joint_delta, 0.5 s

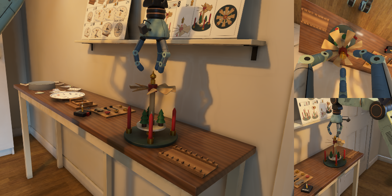R joints 13 16 66 5 85 -92, 514 -95 246, 2 3 -100, 18 98 4, 60, tips 0 -39 146, 33 19 146, -33 19 147. Torso joints 124. Base. Camera -22 -582 305, 71 67 -22, 69 -72 4

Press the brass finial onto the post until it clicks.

R577402562514545425503t500499500i502501500m498501500 B500500500
